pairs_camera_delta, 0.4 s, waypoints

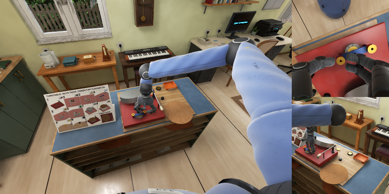R -7 115 896, -3 69 72, -99 -13 8, 27, tips 0 -26 158, 15 24 160, -15 24 160. Base. Head -7 46. Camera 1679, 0 -69 -72

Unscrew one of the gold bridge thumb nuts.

position x=-1 y=+1 z=+1 rotation rx=-1.4 ry=+31.1 rz=+32.6 grip=+1 thumb thumb_x=+0 thumb_y=-1 thumb_z=+0 index index_x=+0 index_y=+0 index_z=+0 middle middle_x=+0 middle_y=+0 middle_z=+0 | base forward=+0 left=+0 turn_left=+0.0
